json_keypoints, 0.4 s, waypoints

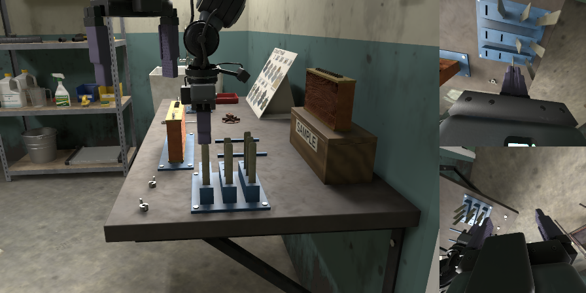R 463 2 315, 0 0 -100, 0 -100 0, 94. L 344 218 143, 0 0 -100, 77 -64 0, 2. Base. Camera 903 -254 374, -69 64 -33, 68 73 -2
{"right": {"points": [463.2, 1.6, 434.6, 463.2, 58.7, 314.6, 463.2, -55.3, 314.6]}, "left": {"points": [344.0, 217.8, 262.7, 352.3, 211.0, 142.7, 334.9, 225.3, 142.8]}, "base": [0.0, 0.0, 0.000]}

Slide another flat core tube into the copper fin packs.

{"right": {"points": [463.1, 1.5, 434.3, 463.1, 58.5, 314.3, 463.1, -55.5, 314.3]}, "left": {"points": [344.0, 217.8, 272.2, 352.9, 210.5, 152.2, 334.3, 225.8, 152.3]}, "base": [0.0, -0.1, 0.000]}
